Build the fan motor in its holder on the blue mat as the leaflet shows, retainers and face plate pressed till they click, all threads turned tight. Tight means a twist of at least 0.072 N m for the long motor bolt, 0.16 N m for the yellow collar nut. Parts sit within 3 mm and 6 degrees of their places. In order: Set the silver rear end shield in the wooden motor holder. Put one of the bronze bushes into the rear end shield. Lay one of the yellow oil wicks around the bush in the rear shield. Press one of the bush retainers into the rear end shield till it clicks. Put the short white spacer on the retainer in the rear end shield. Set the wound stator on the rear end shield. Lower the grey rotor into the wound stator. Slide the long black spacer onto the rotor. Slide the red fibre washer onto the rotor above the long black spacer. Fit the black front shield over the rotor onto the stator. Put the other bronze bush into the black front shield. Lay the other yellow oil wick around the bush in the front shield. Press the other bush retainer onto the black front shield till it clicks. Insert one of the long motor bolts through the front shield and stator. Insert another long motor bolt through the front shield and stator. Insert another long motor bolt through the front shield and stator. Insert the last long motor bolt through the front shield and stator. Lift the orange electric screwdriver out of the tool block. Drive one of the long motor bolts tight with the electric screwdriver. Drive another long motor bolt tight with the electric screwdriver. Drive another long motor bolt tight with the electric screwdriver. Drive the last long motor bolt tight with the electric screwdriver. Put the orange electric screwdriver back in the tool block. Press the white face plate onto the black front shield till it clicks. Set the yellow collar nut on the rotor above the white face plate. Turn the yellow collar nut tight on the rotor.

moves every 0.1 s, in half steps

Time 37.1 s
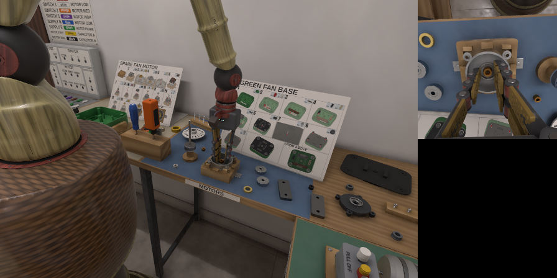C529 R514606412500600500410500544024e468445389

R496446508
R488434542
R478448575
R474466601
R471484611
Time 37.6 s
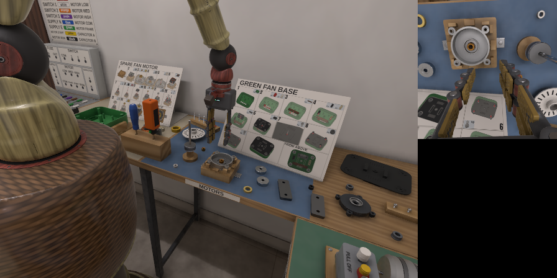C529 R510595428500600499410500544044e461439393

R465494610
R457496607
R442498599
R432496594
R421498587
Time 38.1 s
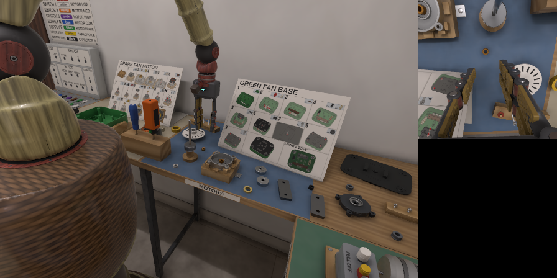C529 R499594452500600499410501544044e454441407

R415498580
R408498572
R404498567
R401498564
R400498562
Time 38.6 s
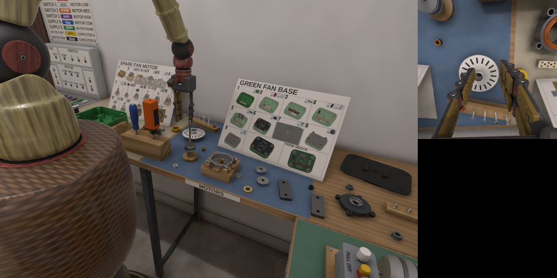C529 R473595472501600499410501544044e442441416

R400498562
R400498560
R400500560
R400498560
R402498560
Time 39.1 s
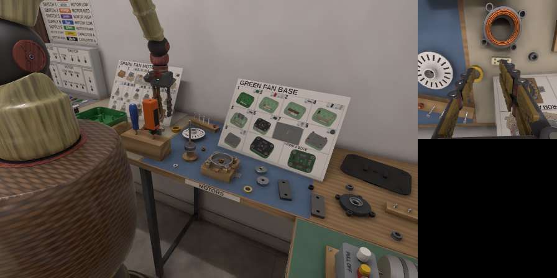C529 R448595488501600500410501544044e429443424

R402498560
R402498561
R402498561
R402498561
R404500559
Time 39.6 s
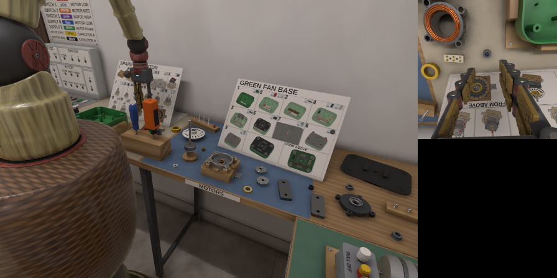C529 R425595502501600500410501544044e415447433

R404498559
R404498561
R402498560
R402498561
R402496560
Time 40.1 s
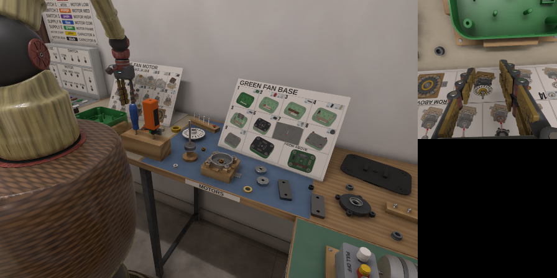C529 R398596520501600499410501544044e402454441

R404496561
R404496559
R404498561
R404498559
R404498559
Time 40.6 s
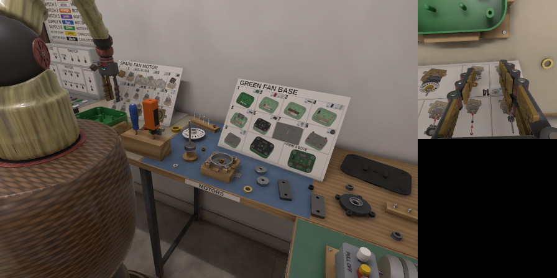C529 R372596536500600499410501544044e389465449

R402498560
R402500560
R405508558
R411518556
R425530548
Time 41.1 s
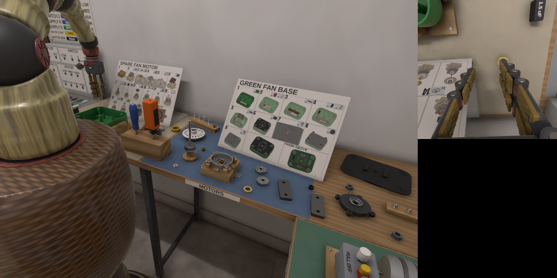C529 R350598550500600499410501544044e376484457

R442538536
R466540519
R485534507
R497516499
hold
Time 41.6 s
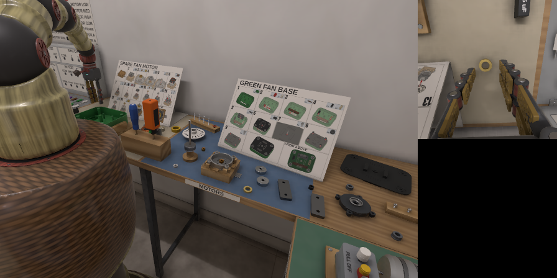C529 R341608555500600499410500544044e372500460

hold
hold
hold
R503498497
hold
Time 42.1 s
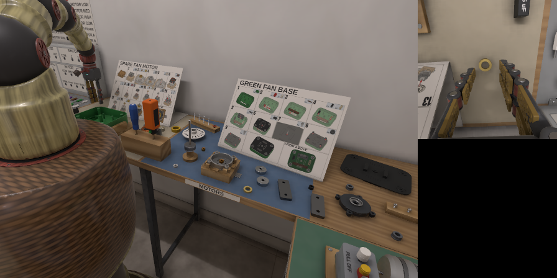C529 R341608555500600500410500544044e372499460

R504496494
R506494494
hold
hold
hold
R502512493
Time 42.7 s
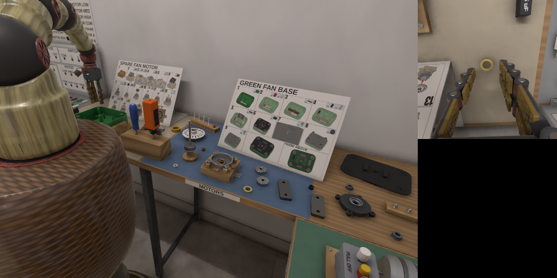C529 R342607555500600500410500544044e372499460

R504528492
R506536492
R503528497
R501516497
R503508495
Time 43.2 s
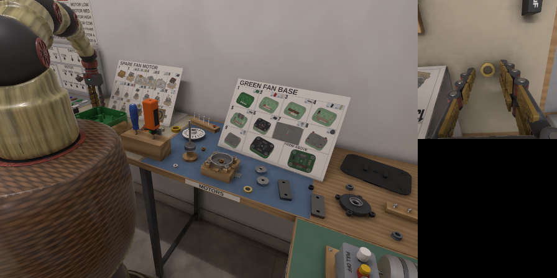C529 R343615555500600500410500544044e372504461

R503500495
R503496495
hold
R501494496500500500481
hold
hold
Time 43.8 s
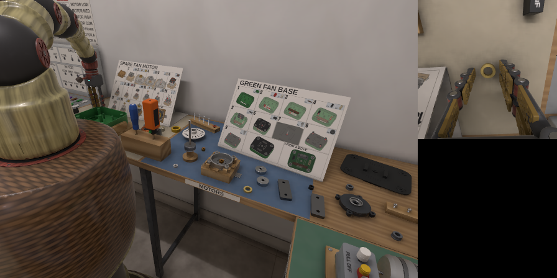C529 R343616555500600500410500544044e372504461

hold
hold
hold
hold
R501496496500500500497
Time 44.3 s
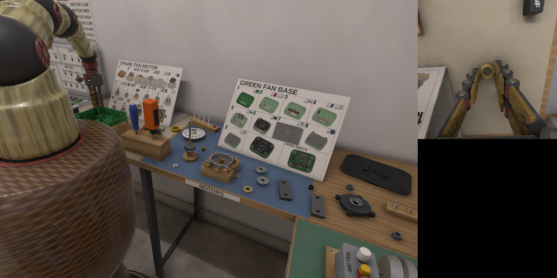C529 R343616555500600500410500544025e372504461

hold
R501496496500500500490
hold
R503496495500500500505
hold
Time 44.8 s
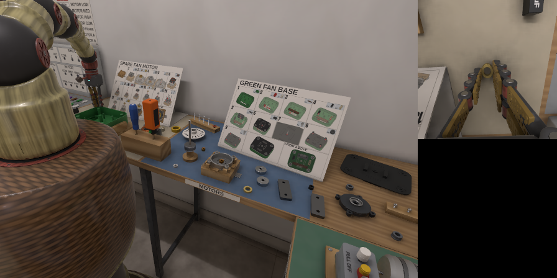C529 R343616555500600500410500544019e372504461

R503496497502500499505
hold
R501494496
hold
hold
hold
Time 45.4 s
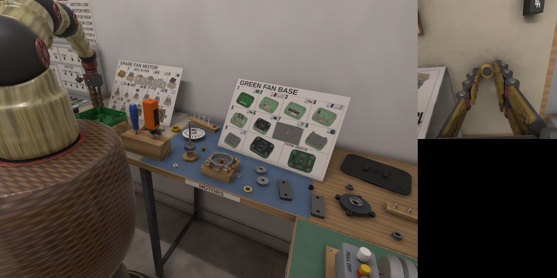C529 R343616555500600500410500544025e372504461

hold
R503496495500500500506
hold
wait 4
R501494496
R500494494
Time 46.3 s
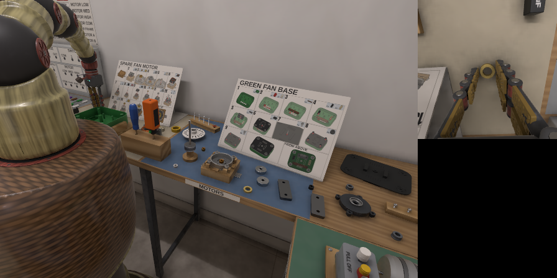C529 R343616554501600500410500544031e372504461

R499496492500500500493
hold
hold
hold
hold
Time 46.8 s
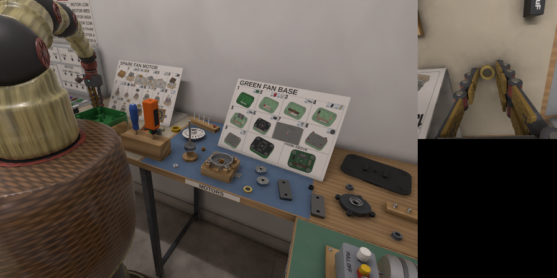C529 R342616554501600500410501544030e371504461

hold
hold
R503494495500500500497
hold
R503496497502500499490
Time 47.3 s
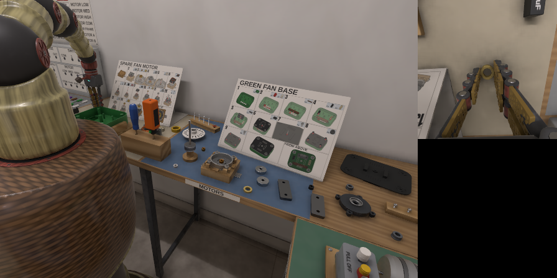C529 R342616554501600500410501544023e371504461

R501496497
R501496496501500502505
hold
R503496495500500500505
hold
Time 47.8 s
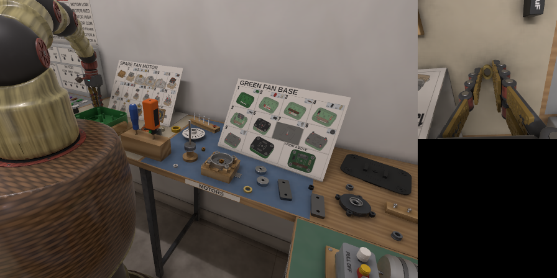C529 R343616554500600500410500544018e372503461

R501496496500500500507
hold
hold
hold
hold
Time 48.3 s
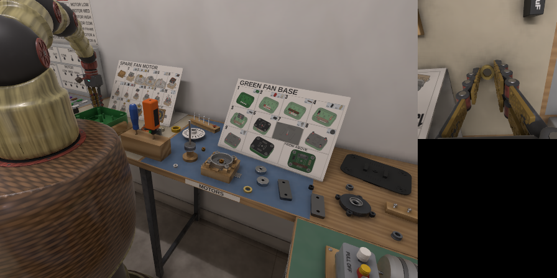C529 R342616554500600500410500544025e372503461

hold
hold
R501496496500500500504
hold
R503496495500500500496
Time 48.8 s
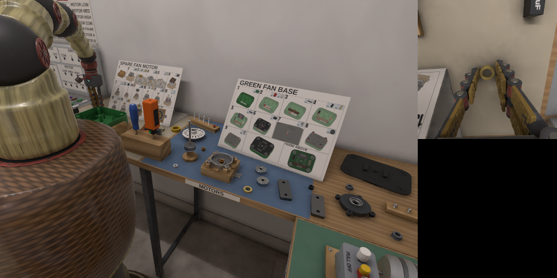C529 R342616554500600500410500544029e371504461

R503494497
hold
hold
hold
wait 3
R500494494
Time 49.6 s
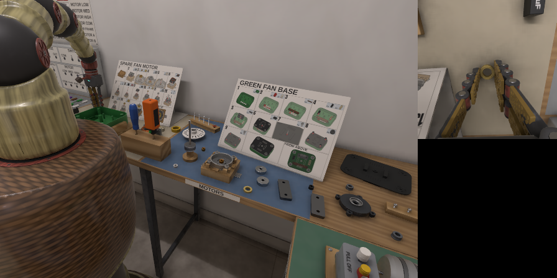C529 R343616554500600500410500544025e372504461

hold
hold
hold
R501486496
R501476496
